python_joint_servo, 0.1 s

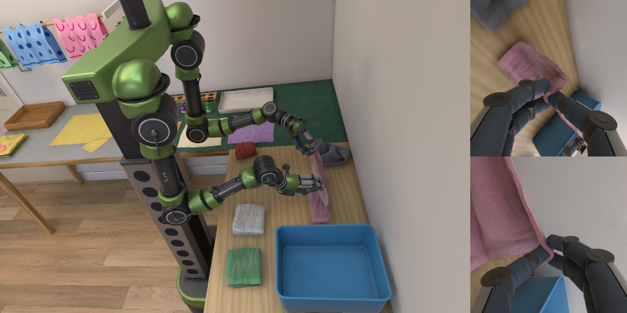R joints -12 -14 126 6 -84 7, 527 -116 177, 91 19 -38, 40 -8 91, 0, tips 0 -6 146, 12 6 147, -12 5 147. L joints 4 -14 118 66 -48 123, 516 106 153, 47 -48 -74, 64 -40 66, 0, tips 0 5 145, 12 -6 147, -12 -4 147. Torso joints 662. Base. Camera 446 -897 1062, -18 73 -66, 98 9 -17
right.servo_j([-0.206, -0.242, 2.205, 0.105, -1.474, 0.118])
right.gripper.move(0.000)
right.move_thumb(0.000, -0.006, 0.146)
right.move_index(0.012, 0.006, 0.147)
right.move_middle(-0.012, 0.005, 0.147)
left.servo_j([0.069, -0.252, 2.052, 1.146, -0.829, 2.149])
left.gripper.move(0.000)
left.move_thumb(0.000, 0.005, 0.145)
left.move_index(0.012, -0.006, 0.147)
left.move_middle(-0.012, -0.004, 0.147)
torso.move(0.662)
base.move(0.000, 0.000, 0.000)

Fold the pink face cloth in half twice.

right.servo_j([-0.188, -0.161, 2.103, 0.107, -1.506, 0.093])
right.move_thumb(0.000, 0.013, 0.136)
right.move_index(0.012, -0.009, 0.140)
right.move_middle(-0.012, -0.009, 0.140)
left.servo_j([0.063, -0.197, 1.961, 1.171, -0.808, 2.107])
left.move_thumb(0.000, -0.011, 0.136)
left.move_index(0.012, 0.010, 0.141)
left.move_middle(-0.012, 0.009, 0.141)
